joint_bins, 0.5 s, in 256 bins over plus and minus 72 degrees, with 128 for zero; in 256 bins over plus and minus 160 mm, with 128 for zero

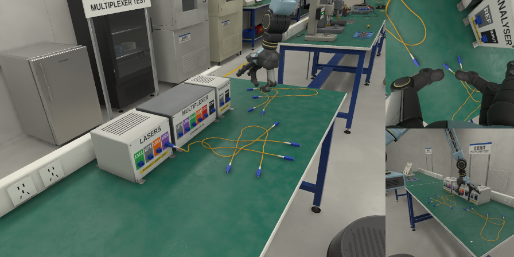R joints 15 42 -9 115 37 15 -8, 657 -231 135, 20 -3 -98, 66 -73 16, 22, tips 0 -24 157, 30 125 156, 0 22 160, -30 125 157. Torso joints 610. Camera 516 1005 585, 31 -83 -46, -95 -32 -7

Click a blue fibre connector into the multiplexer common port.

137 150 129 102 116 145 117 37 128 128 128 128 128 128 128 128 128 128 128 128 127
